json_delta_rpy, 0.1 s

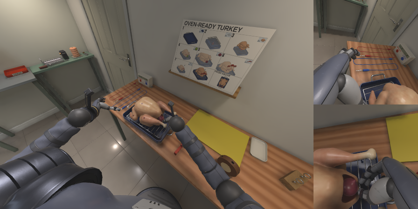R 533 119 953, 16 68 -72, 74 -56 -36, 10, tips 15 33 125, 24 56 125, 7 60 126, -10 40 66, -21 39 60. L 439 423 1092, 74 -35 -57, -33 -93 14, 96, tips 16 37 106, 21 -130 107, 4 -130 108, -12 -131 104, -30 -123 86. Base. Camera 126 29 1532, 65 25 -72, 35 -94 0

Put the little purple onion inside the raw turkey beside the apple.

{"right": {"position": {"x": -0.8, "y": -0.7, "z": 0.2}, "rotation": {"roll": -0.5, "pitch": 0.3, "yaw": -0.1}, "grip": 0.03, "thumb": {"thumb_x": 0.0, "thumb_y": 1.0, "thumb_z": -0.5}}}
